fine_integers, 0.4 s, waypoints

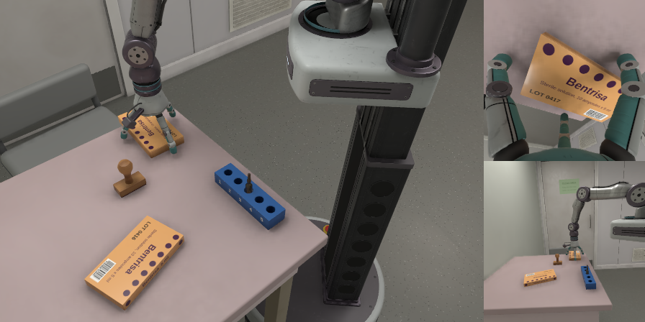R 444 52 903, -1 0 -100, 67 -74 0, 119, tips 0 -76 119, 66 38 119, -66 38 119. Camera 184 796 1563, 5 -71 -70, -100 -8 0
44398,5167,90343,-29335,-11226,121,11930,0,-7635,11884,6632,3829,11871,-6632,3829,11871

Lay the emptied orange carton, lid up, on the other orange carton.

44372,5194,90222,-29390,-11103,224,11930,0,-7235,12083,6053,3483,12234,-6052,3483,12234
